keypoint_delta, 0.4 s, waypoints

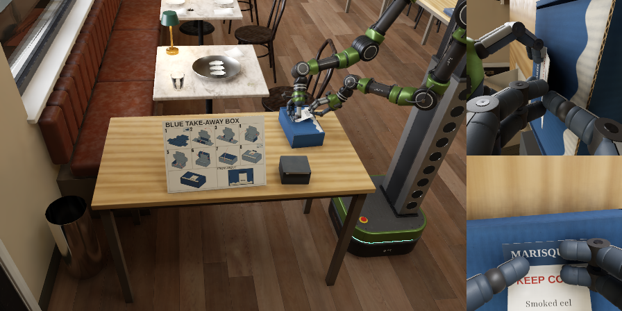R 328 1093 1590, -15 99 -7, -19 4 98, 25, tips 0 -21 129, 12 21 131, -12 20 129. L 426 1063 1610, -91 37 -17, 37 93 6, 0, tips 0 7 145, 12 -5 146, -12 -5 146. Base. Camera 1173, 2 65 76, 100 -3 0

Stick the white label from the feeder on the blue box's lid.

R502508501500499496499499505t500498502i500500500m500502505 L500500500500500500500500500t500503500i500497500m500497500 B500500500
